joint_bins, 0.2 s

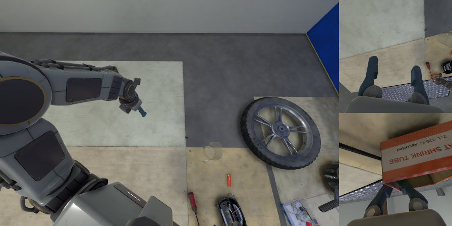R joints 24 21 6 50 0 -9 -28, -89 -379 51, -58 -9 -81, 15 -99 0, 0. L joints 156 2 -10 127 -3 -28 -9, 323 269 503, 0 0 -100, 0 -100 0, 72. Torso joints 10. Base. Camera 208 28 1027, 31 18 -93, 50 -86 0

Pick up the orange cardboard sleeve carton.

156 136 119 179 127 153 122 2 128 128 128 129 128 128 128 255 128 128 128 128
